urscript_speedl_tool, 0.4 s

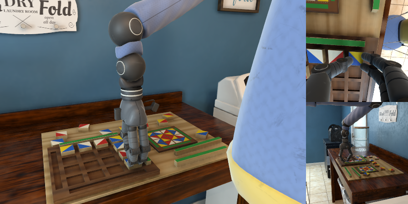R -58 350 600, 0 100 -1, 45 -1 -89, 19, tips 0 -22 177, 15 20 178, -15 20 179. Base. Camera 1310, 0 29 96, 100 -1 0

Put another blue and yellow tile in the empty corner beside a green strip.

speedl(in_tool([0.000, 0.000, -0.005, 0.00, 0.00, 0.00]), a=5)
rq_move(219)
set_thumb([0.000, -0.027, 0.006])
set_index([0.000, 0.022, 0.004])
set_middle([0.000, 0.028, 0.004])
set_base([0.000, 0.000, 0.000])
